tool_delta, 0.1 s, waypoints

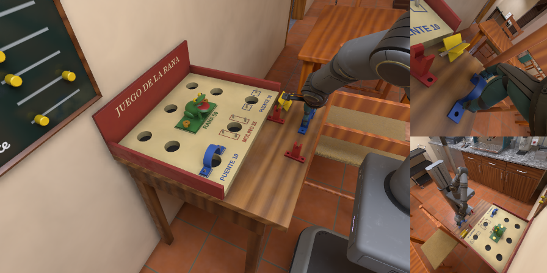R 309 589 663, 0 100 1, 53 0 85, 62, tips 13 3 104, 18 78 105, 3 78 105. Base. Camera 623, -5 70 71, 100 8 0

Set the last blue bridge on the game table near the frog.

R500500485500499499485t501522498i500486500m500492500 B499500500
